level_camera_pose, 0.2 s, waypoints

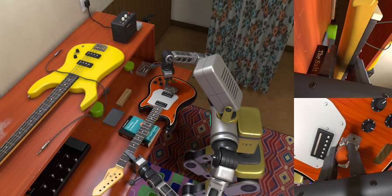R 85 1256 1299, -2 100 -5, -16 5 99, 19. L -140 1283 800, -68 1 73, 3 -100 5, 22. Base. Camera 1368, -2 73 68, 100 3 0
R521814575498600495484505599019 L465821450432501573503400505022 B500500500

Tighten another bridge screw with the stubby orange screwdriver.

R521814575498600495483505598010 L465822450432501573503400505000
